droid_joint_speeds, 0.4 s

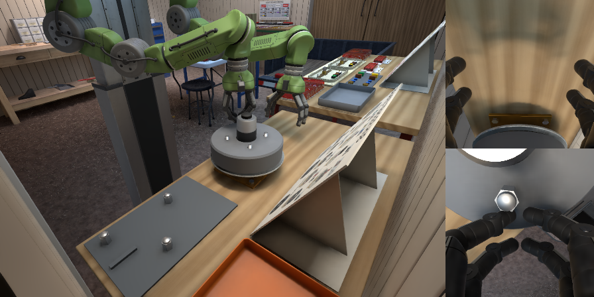R joints -35 -17 69 56 128 138 -61, 412 38 130, 0 0 -100, -72 -69 0, 6, tips 18 -11 145, 18 11 145, -18 9 145, -18 -9 145. L joints 9 -12 58 55 143 129 -56, 489 221 77, -1 -17 -99, 100 -4 -1, 110, tips 19 63 147, 18 -63 146, -18 -63 147, -18 62 147. Torso joints 779. Base. Camera 828 -533 450, -55 65 -53, 78 63 -5

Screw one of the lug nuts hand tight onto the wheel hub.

[0.10, 0.22, -0.10, -0.15, 0.04, -0.06, -0.08, 0.90, 0.000, -0.005, 0.001, 0.000, 0.005, 0.003, 0.000, 0.010, 0.003, 0.000, -0.009, 0.004, -0.01, -0.01, 0.01, 0.01, -0.01, 0.00, 0.01, 0.13, 0.000, 0.000, 0.000, 0.000, 0.000, 0.000, 0.000, 0.000, 0.000, 0.000, 0.000, 0.000, 0.000, 0.000, 0.001, 0.001]
